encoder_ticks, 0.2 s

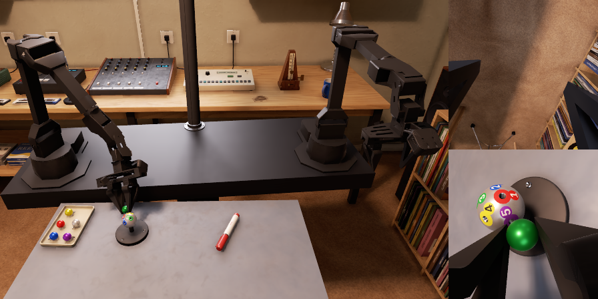R joints 66 6 137 -79 34 -25, 305 -192 61, 66 15 -73, -22 -90 -39, 21. L joints 2 -5 100 -4 84 2, 396 472 233, 1 6 -100, 0 100 6, 66. Camera 977 30 682, -84 7 -54, 8 100 -1
2800,2119,3610,1152,2431,1767,21,2068,1997,3184,2006,3007,2069,66

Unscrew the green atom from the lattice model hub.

2796,2119,3610,1148,2432,1488,16,2068,1997,3184,2006,3007,2069,66
